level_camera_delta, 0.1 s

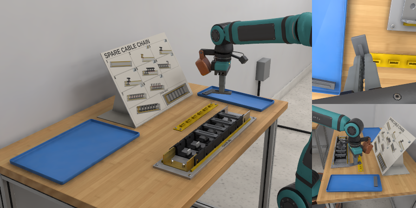R 257 573 1593, 1 100 1, -30 1 -95, 5. Camera 1504, -1 37 93, 100 2 0

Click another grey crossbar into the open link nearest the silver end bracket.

R478500435499506500495
